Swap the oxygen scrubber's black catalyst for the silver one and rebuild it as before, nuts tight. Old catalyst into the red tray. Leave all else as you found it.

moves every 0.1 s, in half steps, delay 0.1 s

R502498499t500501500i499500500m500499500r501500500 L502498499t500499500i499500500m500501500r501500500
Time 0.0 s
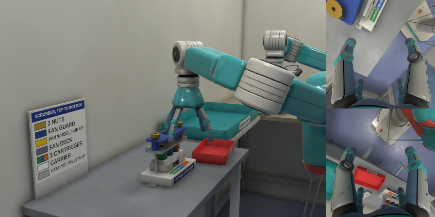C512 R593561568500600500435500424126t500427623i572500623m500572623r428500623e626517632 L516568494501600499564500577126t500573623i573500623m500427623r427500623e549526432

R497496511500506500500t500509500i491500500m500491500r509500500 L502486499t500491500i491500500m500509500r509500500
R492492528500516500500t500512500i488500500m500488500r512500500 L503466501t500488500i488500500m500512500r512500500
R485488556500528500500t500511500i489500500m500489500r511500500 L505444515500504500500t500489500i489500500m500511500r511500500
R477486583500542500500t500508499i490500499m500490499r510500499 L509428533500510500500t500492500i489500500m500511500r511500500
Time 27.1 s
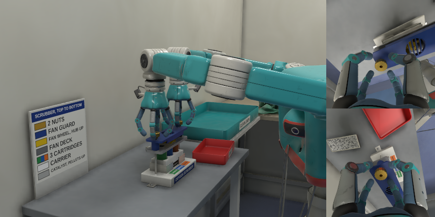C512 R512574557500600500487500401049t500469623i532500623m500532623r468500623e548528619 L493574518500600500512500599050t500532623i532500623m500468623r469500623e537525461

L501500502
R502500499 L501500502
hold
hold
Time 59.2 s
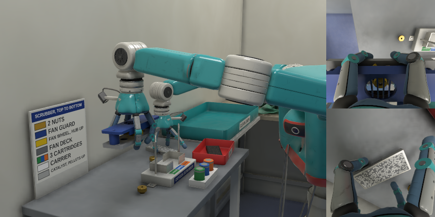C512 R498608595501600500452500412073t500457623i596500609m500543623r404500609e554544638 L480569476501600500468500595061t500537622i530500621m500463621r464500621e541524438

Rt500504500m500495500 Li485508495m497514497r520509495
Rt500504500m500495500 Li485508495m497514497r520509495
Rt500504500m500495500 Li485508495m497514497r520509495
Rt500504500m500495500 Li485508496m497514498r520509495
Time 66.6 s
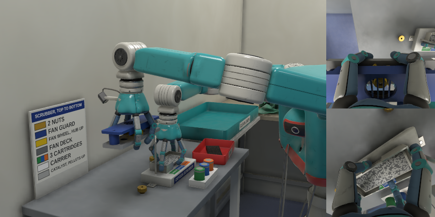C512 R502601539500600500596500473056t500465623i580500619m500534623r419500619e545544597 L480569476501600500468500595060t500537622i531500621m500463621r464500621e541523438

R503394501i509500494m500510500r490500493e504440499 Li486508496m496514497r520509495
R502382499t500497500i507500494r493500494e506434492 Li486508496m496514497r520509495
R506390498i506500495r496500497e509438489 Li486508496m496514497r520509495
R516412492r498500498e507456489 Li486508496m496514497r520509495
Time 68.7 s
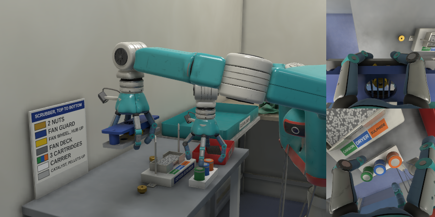C512 R530595525499600500598501478083t500452623i596500609m500548623r404500609e545540596 L480569476501600500468500595060t500537622i531500621m500463621r464500621e541523438

R501532497500496500500t500505500m500495500 Li486508496m495514497r520508495
R501548497500494500500t500505500m500495500 Li486508496m495514497r520508495
R501550497499494498500t500505500m500495500 Li486508496m495514497r520508495
R500538500t500505500m500495500 Li486508496m495514497r520508495
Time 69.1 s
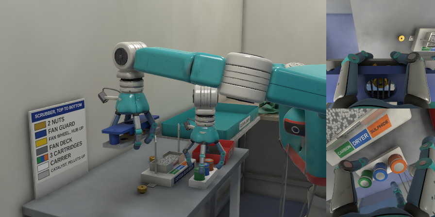C512 R530602524500600500598500481072t500457623i596500609m500543623r404500609e545543595 L480569475501600500468500595060t500537622i531500621m500463621r464500621e541523438

R502522499t500504500m500495500 Li486508496m495514497r520508495
R502508499t500504500m500495500 Li486508496m495514497r520508495
R502500499t500504500m500495500 Li486508496m495514497r520508495
Rt500504500m500495500 Li486508496m495514497r520508495
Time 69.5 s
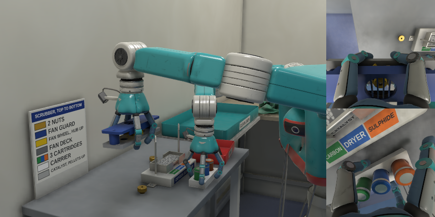C512 R530608524500600500598500482061t500463623i596500609m500538623r404500609e545547594 L480569476501600500468500595060t500537622i531500621m500463621r464500621e541523438

Rt500504500m500495500 Li486508496m495514497r520508495
Rt500504500m500495500 Li486508496m495514497r520508495
Rt500504500m500498500 Li486508496m495514497r520508495
Rt500500501 Li486508496m495514497r520508495
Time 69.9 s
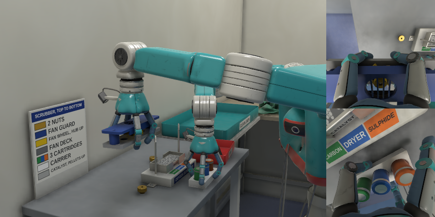C512 R530609524500600500598500482052t500468623i596500609m500533623r404500609e545547595 L480569476501600500468500595060t500537622i531500621m500463621r464500621e541523438

R503488501t500510497i498500502m500484495r502500502 Li486508496m495514497r520508495
R503472501t500521492i495500504m500469486r504500504 Li486508496m495513497r520508495
R502444499t500528486m500461478r505500504 Li486508496m495513497r520508495
R502414499i495500504m500464479r505500504 Li486508496m495514497r520508495
R502390499t500529486i495500504m500463479r505500504 Li486508496m495514498r520508495
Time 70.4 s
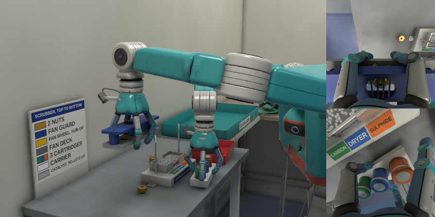C512 R530603524500600500598500482046t500469623i592500612m500529622r407500611e545544595 L480569476501600500468500595060t500537622i531500621m500463621r464500621e541523438

R503376501t500528486i495500504r505500504 Li486508496m495514498r520508495
R493378504i494500504r506500504e508430497 Li486508496m495513498r520508495e502500499
R478390511i494500504m500462478r506500504 Li487508496m495514497r520508495
R453416524502504499500i494500504 Li487508496m495514497r520508495
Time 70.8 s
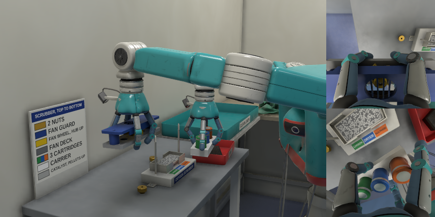C512 R529579525500600499598500482046t500470622i587500616m500529622r413500616e546530595 L480569476501600500468500595061t500537622i531500621m500463621r464500621e541523438

R423448540502508499500i494500503r505500503 Li487508496m495514497r520508495
R406476548500508500500 Li486508496m495514497r520508495
R404492548501508502500 Li486508496m495514497r520508495
R422510538499506504500i496500502r502500501 Li486508496m495514497r520508495
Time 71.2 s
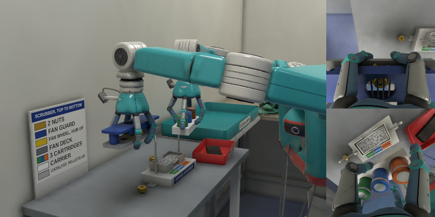C512 R514567532501600500598499478046t500470622i580500620m500529622r418500619e547525595 L480569476501600500468500595060t500537622i531500621m500463621r464500621e542523438

R453534524500504506500 Li486508496m495513498r520508495
R479562513501502510500e492530515 Li486508496m495513498r520508495
R495588504501502515500i498500501r502500501e492536526 Li486508496m495513498r520508495
R502586499500500513500 Li486508496m495514497r520508495
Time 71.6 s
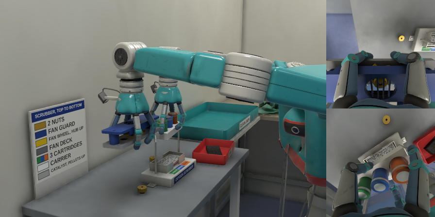C512 R502575538497600501597503475046t500470622i577500622m500529622r420500620e546530596 L480569475501600500468500595060t500537622i531500621m500463621r464500621e542523438

R504570501500500506500 Li487508496m495514497r520508495
R502534499 Li487508496m495514497r520508495
Li487508496m495514497r520508495
R504498499 Li486508496m495514497r520508495
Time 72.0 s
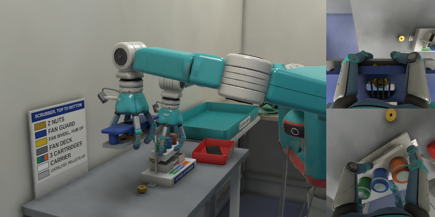C512 R502591538491600500596509475046t500470622i576500622m500529622r422500621e545537599 L480569476501600500468500595060t500537622i531500621m500463621r464500621e542523438

L502496499i486508496m495513497r520508495
Li487508497m495513498r520508495
R503498501499502503500 Li487508496m495513498r520508495
R504502499495508504500 Li487508496m495513498r520508495
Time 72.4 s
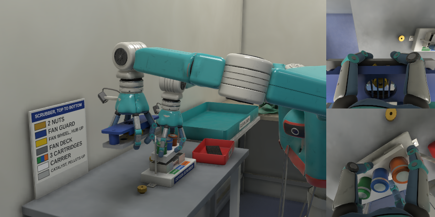C512 R502591538491600500596509475046t500470622i576500622m500529622r422500621e545537599 L480569475501600500468500595060t500537622i531500621m500463621r464500621e542523438

R504504499494508502500 Li486508496m495514497r520508495
R504506501 Li487508496m495514497r520508495
R504506501 Li487508496m495514497r520508495
R507502502 Li487508497m495514498r520508495
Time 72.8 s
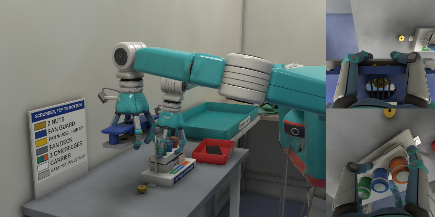C512 R502593538490599498595509470046t500470622i576500622m500529622r422500621e545538601 L480569475501600500468500595060t500537622i531500621m500463621r464500621e542523438

R507498502 Li487508497m495513498r520508495
R507498502499500498500 Li487508497m495513498r520508495
R504500501501502496500 Li486508496m495514497r520508495
R502502499499500492500 Li486508496m495514497r520508495
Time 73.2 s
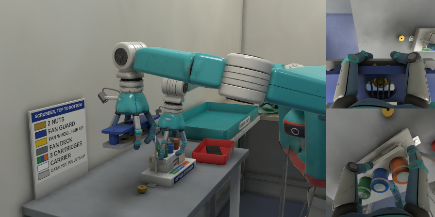C512 R503594538490599498595509470046t500470622i576500622m500529622r422500621e545539602 L480569476501600500468500595061t500537622i531500622m500463621r464500621e542523438

R500504500498500488500 Li486508496m495514497r520508495
R497504499499500490500 Li486508496m495514498r520508495
R499504498500500494500 Li486508496m495513498r520508495
R502504499 Li486508496m495513498r520508495
